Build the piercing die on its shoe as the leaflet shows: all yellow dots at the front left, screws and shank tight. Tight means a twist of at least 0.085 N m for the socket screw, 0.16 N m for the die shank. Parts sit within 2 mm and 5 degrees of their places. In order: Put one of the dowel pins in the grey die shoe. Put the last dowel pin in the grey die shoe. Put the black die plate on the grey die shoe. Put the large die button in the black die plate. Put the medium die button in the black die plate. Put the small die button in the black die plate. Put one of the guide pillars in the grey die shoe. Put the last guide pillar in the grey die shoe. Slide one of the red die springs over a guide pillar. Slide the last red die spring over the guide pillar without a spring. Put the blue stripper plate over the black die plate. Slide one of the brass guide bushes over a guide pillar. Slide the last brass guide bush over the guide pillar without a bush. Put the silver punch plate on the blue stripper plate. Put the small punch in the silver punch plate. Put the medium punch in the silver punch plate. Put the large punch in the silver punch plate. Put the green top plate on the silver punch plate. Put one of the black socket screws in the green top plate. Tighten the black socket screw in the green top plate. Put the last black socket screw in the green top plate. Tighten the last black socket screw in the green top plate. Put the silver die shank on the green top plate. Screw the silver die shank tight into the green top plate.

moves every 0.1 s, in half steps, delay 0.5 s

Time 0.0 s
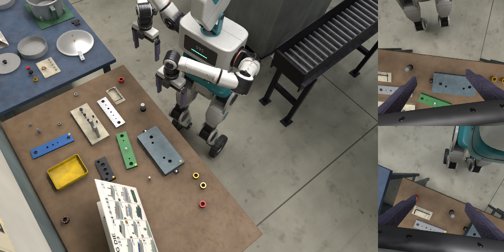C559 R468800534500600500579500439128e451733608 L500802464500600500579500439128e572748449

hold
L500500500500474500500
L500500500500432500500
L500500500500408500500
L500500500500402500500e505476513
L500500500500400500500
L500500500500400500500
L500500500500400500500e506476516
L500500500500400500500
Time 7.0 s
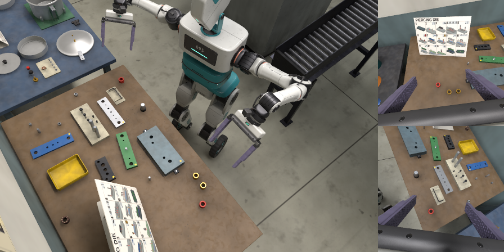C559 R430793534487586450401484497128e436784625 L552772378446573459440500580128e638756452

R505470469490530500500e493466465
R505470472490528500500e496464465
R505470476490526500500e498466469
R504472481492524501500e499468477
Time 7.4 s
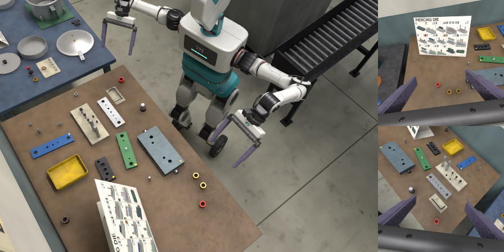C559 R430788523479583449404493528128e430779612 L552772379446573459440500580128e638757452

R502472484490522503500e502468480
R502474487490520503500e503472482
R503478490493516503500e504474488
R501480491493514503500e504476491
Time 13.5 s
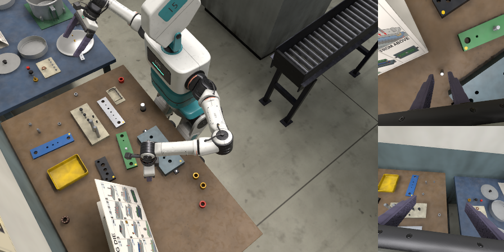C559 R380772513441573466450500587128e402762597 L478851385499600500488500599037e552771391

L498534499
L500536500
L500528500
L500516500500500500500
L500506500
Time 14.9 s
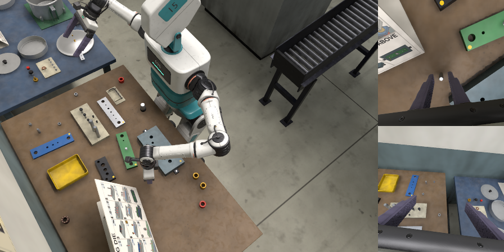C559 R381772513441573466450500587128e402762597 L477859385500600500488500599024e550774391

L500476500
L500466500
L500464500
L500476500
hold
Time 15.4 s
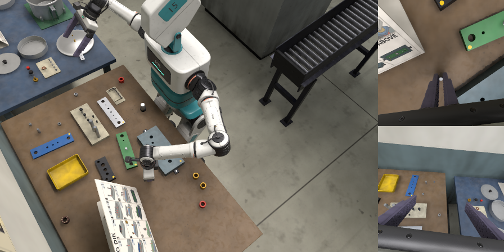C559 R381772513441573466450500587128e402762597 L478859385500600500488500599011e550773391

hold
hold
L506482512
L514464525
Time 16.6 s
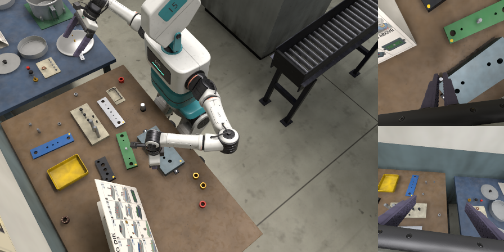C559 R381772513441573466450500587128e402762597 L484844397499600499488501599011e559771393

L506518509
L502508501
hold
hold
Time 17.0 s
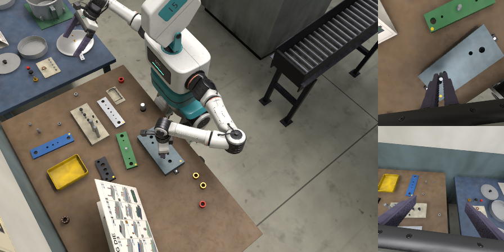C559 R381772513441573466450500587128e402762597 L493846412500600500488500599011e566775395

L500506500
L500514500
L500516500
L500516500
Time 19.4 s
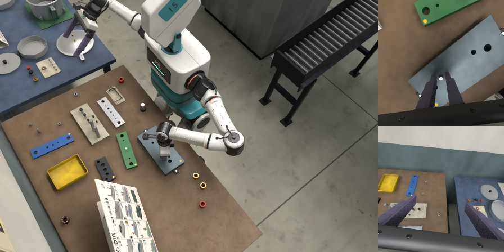C559 R381772513441573466450500587128e402762597 L494858413500600500488500599023e566778394

R448572436499488502460 L487402501
R448574438499488502460 L487416501
R449574437497490500460 L487434501
R452576436497490500460e487526476 L492464501
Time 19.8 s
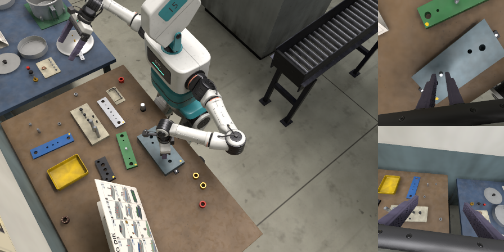C559 R374774505443574464447500585107e400763592 L494849413500600500488500599023e567777395

R451578438499490502500 L497488500
R452578441499490502500
R453578439499488502500
R453578439499488502500
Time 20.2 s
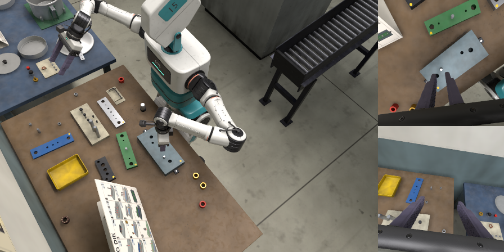C559 R363789491446574460440499580076e396769586 L492828413500600500488500599023e564771395

R453580442499490502500
R455582443497490500500
R456582444497488500500
R457584447499488502500
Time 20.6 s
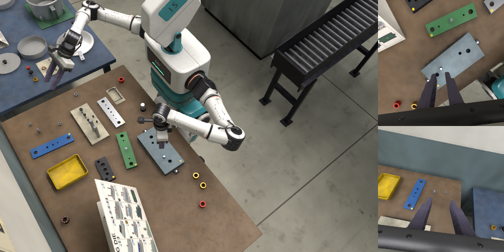C559 R351808476449574456434500575036e392777577 L491823413500600500488500599023e563768395

R460584449499490502500
R467578457499492502500e502530450
R473568466499492502500
R479550475
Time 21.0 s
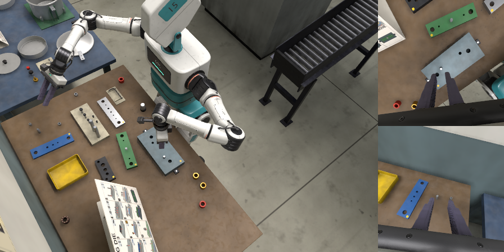C559 R341826463453574451428500570036e390785567 L491823413500600500488500599023e563768394

R486536482499496502500
R494516491
R500506497
hold
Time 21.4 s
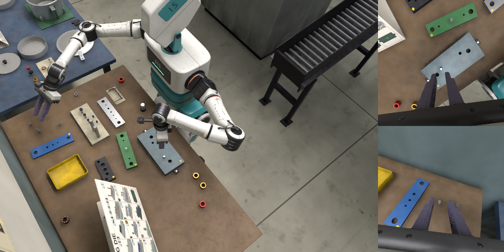C559 R334842453456574449424500565036e391791558 L491823413500600500488500599023e563769395

hold
R496516495
R491532491498500499500
R491536489
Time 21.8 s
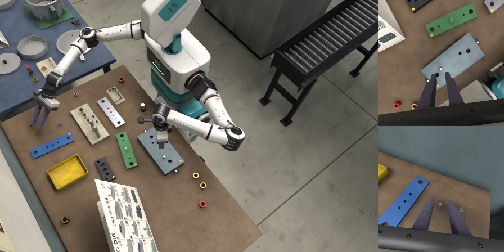C559 R331850449458573447421500562036e392795553 L491823413500600500488500599023e563769395

R493528490
R496516495
hold
hold
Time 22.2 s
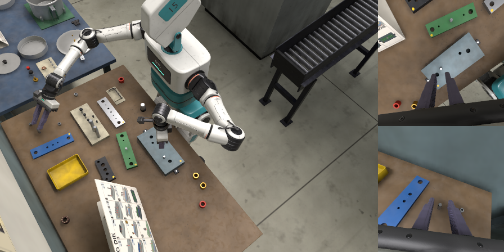C559 R330853448458573446421500562036e392797551 L491823413500600500488500599023e563769395

R500500500500500500464
hold
hold
hold
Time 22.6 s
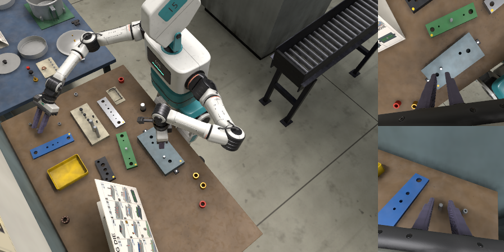C559 R329857447458573446421500562036e393799549 L491823413500600500488500599023e563769395

hold
hold
R500498500
R500488500
R499476502
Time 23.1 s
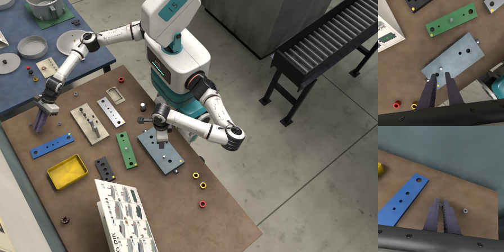C559 R329857447458573446421500562011e393799549 L491823413500600500488500599023e563769395

R499466502
R500464500
R501474498
hold
hold
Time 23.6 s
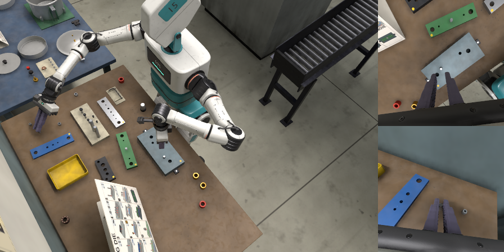C559 R329855447458573446421500562011e393798549 L491823413500600500488500599023e563769395

hold
R514478498500494500500
R532454496500488500500
R552432493500482500500
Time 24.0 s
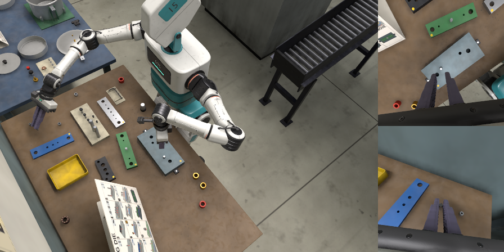C559 R329850447458573446421500562011e392795550 L491823413500600500488500599023e563769395

R570426491500478500500
R584426489501474498500
R594434486501474498500
R601448486501474498500
R608462486500474500500e500478514
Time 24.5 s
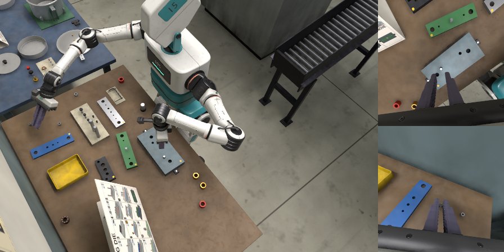C559 R332845446460573444419500558011e392793552 L491823413500600500488500599023e563769395

R613474487500474500500
R615484487501474498500
R614490486501474498500
R617494485501474498500
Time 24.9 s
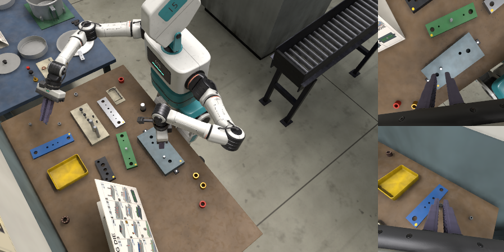C559 R352828444472573438409500541011e391787559 L491823413500600500488500599023e563769395

R615496487501474498500
R615496487498474499500
R615498487498474499500
R617502488500474500500
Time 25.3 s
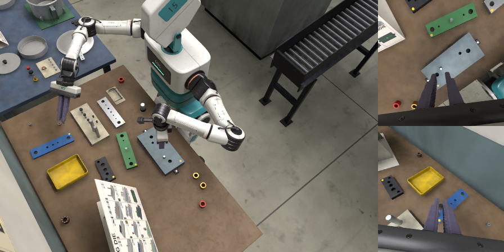C559 R377823441484573434403500523011e391784560 L491823413500600500488500599023e563769395

R616502489501474498500e504492466
R614504488501474498500
R614504488500474500500
R616506489500474500500
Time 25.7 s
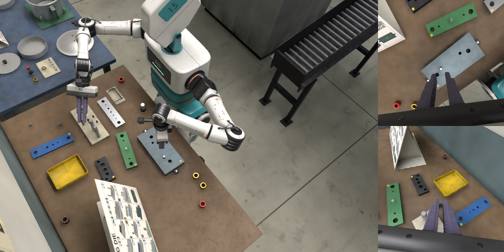C559 R402822439497573431400500504011e391784557 L491823413500600500488500599023e562769395

R614510488500474500500
R614514488500474500500
R613522490498474499500
R607532491498474499500
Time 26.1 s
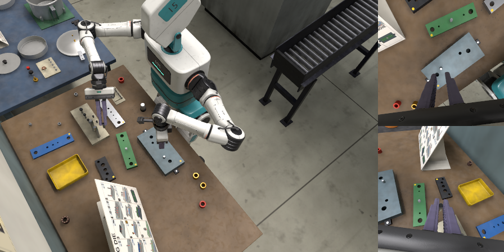C559 R427822436510573433401500485011e392783549 L491823413500600500488500599023e562769395

R600548491501474498500e521520446
R591560494501476498500 Le502496501
R570564496498478499500
R548562498498482499500
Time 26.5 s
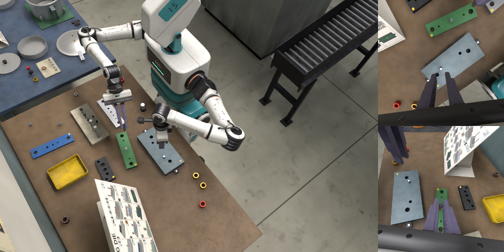C559 R452825434523573436406499466011e395785537 L491823413500600500488500599023e562769395

R530556499500486500500
R518540498500490500500
R507520500
hold
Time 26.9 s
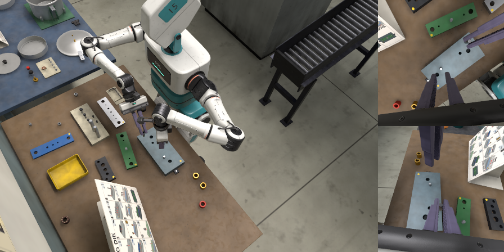C559 R473836432535573441414500449011e400791527 L491823413500600500488500599023e563768395

R500500500
hold
R500502500
R499508502
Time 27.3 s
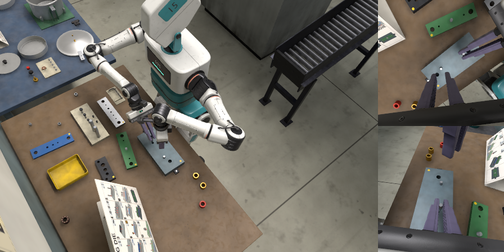C559 R479847432540573445419500441011e402796525 L491823413500600500488500599023e563768395

R499516502
R500516500
R500514500
R500514500
R500512500
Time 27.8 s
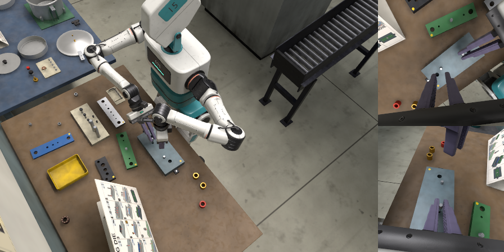C559 R479847432540573445419500441011e402797525 L491823413500600500488500599023e563768395

hold
hold
hold
R498508499
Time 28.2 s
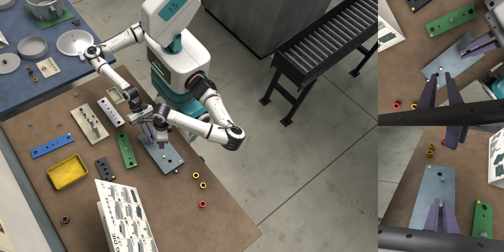C559 R480850432540573445419500441011e402798525 L491823413500600500488500599023e563768395

R498516499
R498520499
R498518499
R498512499
hold
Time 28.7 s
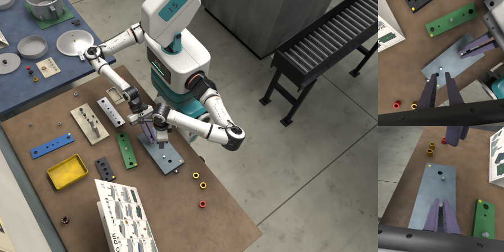C559 R480852432540573445419500441011e402800525 L491823413500600500488500599023e563768395

hold
R498500499499500502515
R498500499499500502512
hold
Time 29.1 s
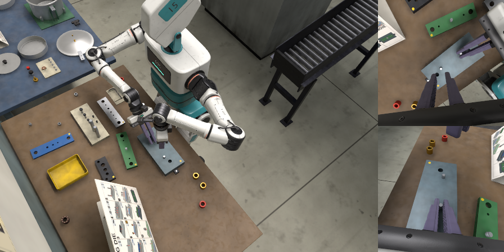C559 R480856432541573445419500441011e402802526 L491823413500600500488500599023e563768395

hold
hold
hold
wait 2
R502480501502500501500 L481490496500508500540
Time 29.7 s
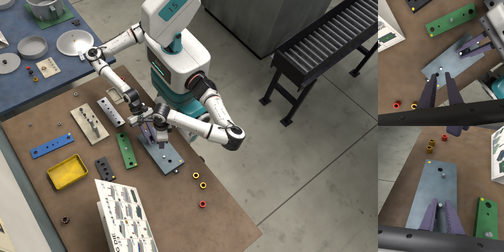C559 R479856432540573445419500441023e402802526 L491823413500600500488500599023e563768395

R500456503503500502500 L461482492500518500540
R491430513509500504500 L439488486500526500540
R480414525516500509500 L422502481500532500540
R464416540516500512500 L417518482500536500528e426476496
R453428555516500512500 L417530482499536502500
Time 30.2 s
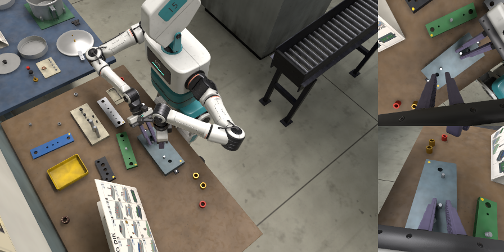C559 R479854432540573445419499441023e402801525 L489822413500600500490500600023e561767394

R442442567516500512500 L420536482499536502500
R438454573518500513500 L420538482499536502500
R432464577519500511500 L420540482499536502500
R430472580519500511500 L421540480499536502500
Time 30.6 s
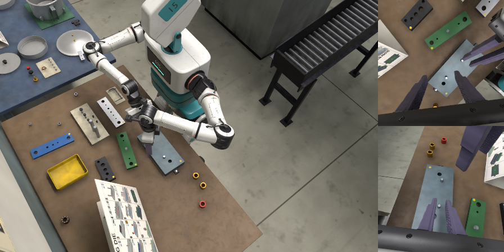C559 R475838437535580452419500441023e401787526 L474823409501600501513499599080e547762393

R428478584518500513500e484466567 L420540482500536503500
R427482585518498513500 L420540482499536502500
R427488585519500511500 L421540480499534502500
R425494584519500511500 L422542481499534502500
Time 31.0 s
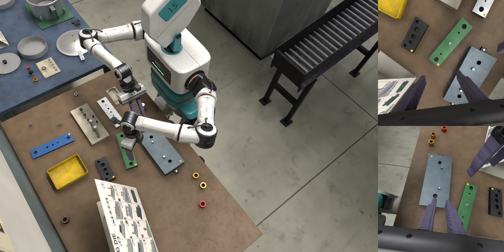C559 R462827453527588462419500442023e396777536 L457831405501600500540499592080e530762393

R425498584518500513500 L427548482499536502500
R425502584518500513500 L431554483499536502500
R425506587519500511500 L446554486499532502500
R425510587519500511500 L461552489499526502500e464524519
